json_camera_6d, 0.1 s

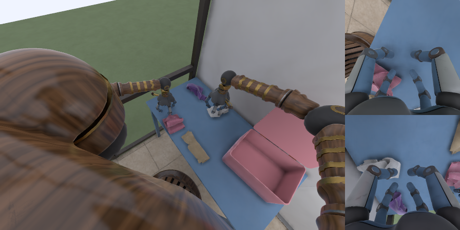R 310 -55 921, 0 53 85, -93 -32 20, 44, tips 0 -32 179, 32 0 179, 0 31 179, -32 0 178. L -50 -54 1040, 0 53 85, -42 -77 48, 68, tips 0 44 179, 44 0 179, 0 -43 179, -43 0 179. Base. Head 35 58. Camera 1684, 0 -53 -85
{"right": {"position": [0.310, -0.055, 0.921], "rotation": [-0.379, 0.786, -0.488, -0.925, -0.322, 0.201], "gripper": 0.044, "thumb": [0.000, -0.032, 0.179], "index": [0.032, 0.000, 0.179], "middle": [0.000, 0.031, 0.179], "ring": [-0.032, 0.000, 0.178]}, "left": {"position": [-0.050, -0.054, 1.040], "rotation": [-0.906, 0.360, -0.222, -0.423, -0.770, 0.478], "gripper": 0.068, "thumb": [0.000, 0.044, 0.179], "index": [0.044, 0.000, 0.179], "middle": [0.000, -0.043, 0.179], "ring": [-0.043, 0.000, 0.179]}, "base": [0.000, 0.000, 0.000], "head": [0.612, 1.012]}

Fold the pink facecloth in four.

{"right": {"position": [0.310, -0.055, 0.921], "rotation": [-0.379, 0.786, -0.488, -0.925, -0.322, 0.201], "gripper": 0.044, "thumb": [0.000, -0.032, 0.179], "index": [0.032, 0.000, 0.179], "middle": [0.000, 0.031, 0.179], "ring": [-0.032, 0.000, 0.178]}, "left": {"position": [-0.045, -0.045, 1.035], "rotation": [-0.906, 0.360, -0.222, -0.423, -0.771, 0.477], "gripper": 0.068, "thumb": [0.000, 0.044, 0.178], "index": [0.044, 0.000, 0.178], "middle": [0.000, -0.044, 0.178], "ring": [-0.044, 0.000, 0.179]}, "base": [0.000, 0.000, 0.000], "head": [0.611, 1.012]}
